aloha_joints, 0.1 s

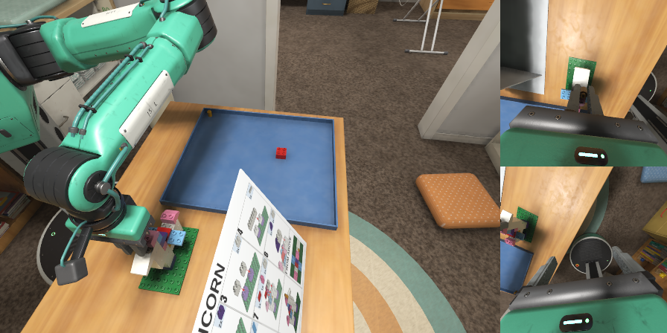R joints 114 16 -88 95 -66 96 -99, 498 11 1102, 0 0 -100, 0 -100 0, 110. L joints 110 50 -111 100 102 -81 10, 589 278 942, 1 -1 -100, -61 -79 0, 15. Torso joints 543. Base. Camera 865 385 1398, -57 29 -77, 49 87 -3
[1.920, 0.874, -1.937, 1.753, 1.777, -1.422, 0.168, 0.13, 1.988, 0.276, -1.544, 1.659, -1.155, 1.679, -1.731, 1.00, 0.543, 0.000, 0.000, 0.000]

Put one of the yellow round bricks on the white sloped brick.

[1.915, 0.875, -1.939, 1.755, 1.773, -1.417, 0.168, 0.00, 1.987, 0.276, -1.544, 1.659, -1.155, 1.679, -1.732, 1.00, 0.543, 0.000, 0.000, 0.000]
